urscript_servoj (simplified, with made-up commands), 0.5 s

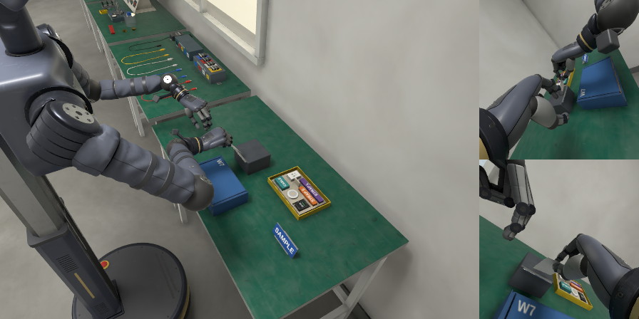R joints 45 17 -97 91 -37 -81 104, 549 6 958, 68 0 -73, 73 0 68, 0, tips 15 41 123, 17 52 125, 6 45 65, -10 41 58, -22 41 52. L joints 12 35 -21 96 88 -54 -61, 498 141 968, 18 -39 -91, -37 83 -43, 40, tips 15 -19 124, 23 -74 125, 6 -75 125, -10 -40 66, -21 -39 59. Torso joints 858. Base. Camera 133 -811 1753, 36 63 -69, 87 -49 1
right: servoj([0.7787, 0.2912, -1.6871, 1.5914, -0.6536, -1.4203, 1.8226])
right: rq_move(255)
right: set_thumb([0.015, 0.041, 0.123])
right: set_index([0.017, 0.052, 0.125])
right: set_middle([0.006, 0.045, 0.065])
right: set_ring([-0.010, 0.041, 0.058])
right: set_little([-0.022, 0.041, 0.052])
left: servoj([0.2096, 0.6114, -0.3740, 1.6744, 1.5291, -0.9383, -1.0653])
left: rq_move(149)
left: set_thumb([0.015, -0.019, 0.124])
left: set_index([0.023, -0.074, 0.125])
left: set_middle([0.006, -0.075, 0.125])
left: set_ring([-0.010, -0.040, 0.066])
left: set_little([-0.021, -0.039, 0.059])
set_torso([0.858])
set_base([0.000, 0.000, 0.0000])

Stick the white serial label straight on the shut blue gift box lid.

right: servoj([0.7781, 0.3033, -1.6835, 1.6137, -0.6591, -1.4265, 1.8218])
right: set_thumb([0.016, 0.045, 0.122])
right: set_index([0.017, 0.047, 0.123])
right: set_little([-0.021, 0.040, 0.052])
left: servoj([0.2181, 0.6091, -0.3824, 1.6932, 1.5096, -0.9362, -1.0327])
